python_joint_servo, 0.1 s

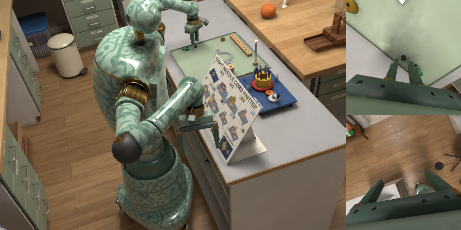R joints 156 77 -125 137 -146 147 -113, 344 -399 283, 10 -41 -91, -96 -26 1, 110. L joints 83 114 -100 96 115 -75 -33, 214 657 52, 0 1 -100, -55 -83 -1, 27. Torso joints 282. Base. Camera 482 -1248 1241, -18 71 -68, 98 13 -12
right.servo_j([2.728, 1.340, -2.177, 2.383, -2.544, 2.572, -1.968])
right.gripper.move(0.110)
left.servo_j([1.440, 1.996, -1.751, 1.672, 2.012, -1.302, -0.572])
left.gripper.move(0.027)
torso.move(0.282)
base.move(0.000, 0.000, 0.000)

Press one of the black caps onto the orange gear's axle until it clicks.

right.servo_j([2.727, 1.339, -2.175, 2.383, -2.543, 2.571, -1.967])
left.servo_j([1.440, 1.970, -1.795, 1.652, 1.993, -1.246, -0.588])
